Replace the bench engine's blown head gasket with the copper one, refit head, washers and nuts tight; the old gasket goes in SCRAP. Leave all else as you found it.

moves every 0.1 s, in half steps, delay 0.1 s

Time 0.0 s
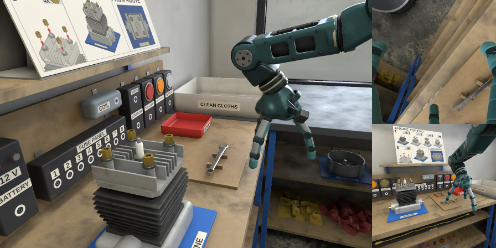C522 R551578395500600500405500531148t500416653i573542653m427542653e585496366

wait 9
R497500497500498500500
R480498483499488504500t500506500i495497500m505497500
R460494466496474510500t500512500i490494500m510494500
R443490446494462514500i490494500m510494500
R435488432494452517500t500509500i491495500m509495500
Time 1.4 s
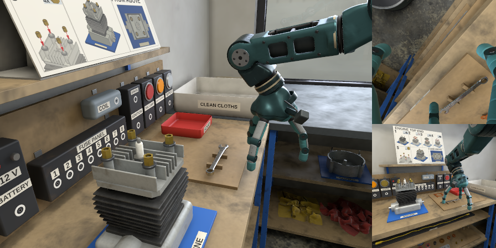C522 R543577388494600497401494514131t500426653i564537653m436537653e584498361

R433484422494448517500t500506500i491495500m509495500
R438484415493446516500t500505500i491495500m509495500
R443482412494446514500t500505500i491495500m509495500
R450480411494446514500t500507500i491495500m509495500
R457478407494444514500t500508500i491495500m510495500
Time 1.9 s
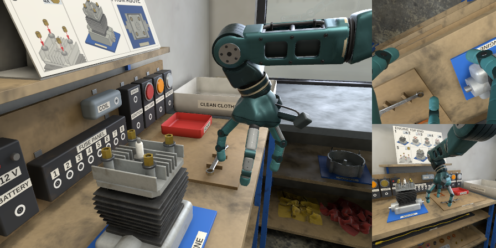C522 R525571363484597484411479460103t500437653i550529653m450529653e581502347

R463478404494444511500t500508500i490494500m510494500
R473478402494444511500t500508500i490494500m510494500
R477476401496442510500t500508500i490494500m510494500
R486476398497440511500t500508500i490494500m510494500
R493474400499440510500t500508500i489494500m511494500
